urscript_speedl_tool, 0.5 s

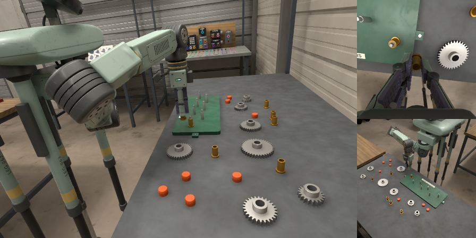R -18 280 698, 0 100 -1, -3 -1 -100, 16. Base. Camera 387, -5 41 91, 99 11 0

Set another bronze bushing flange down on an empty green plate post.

speedl(in_tool([0.062, -0.226, 0.001, 0.00, 0.00, 0.00]), a=5)
rq_move(238)
set_base([0.000, 0.000, 0.000])
